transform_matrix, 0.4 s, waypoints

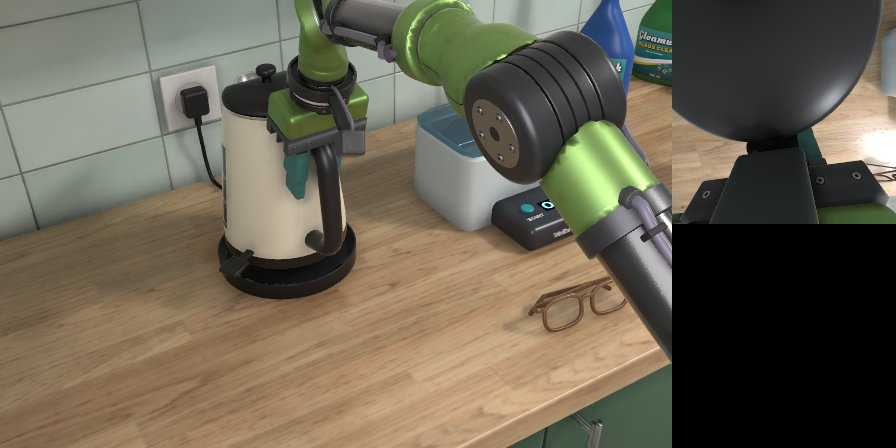R 451 -421 159, 20 -19 -96, -68 -73 0, 28. Camera 191 297 615, 25 -79 -56, -96 -28 -4
matrix: 0.704 -0.681 0.201 0.451 -0.655 -0.732 -0.188 -0.421 0.276 0.001 -0.961 0.159; gripper: 0.028

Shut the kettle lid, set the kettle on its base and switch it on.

matrix: 0.697 -0.681 0.225 0.452 -0.648 -0.732 -0.209 -0.421 0.308 0.000 -0.952 0.146; gripper: 0.000
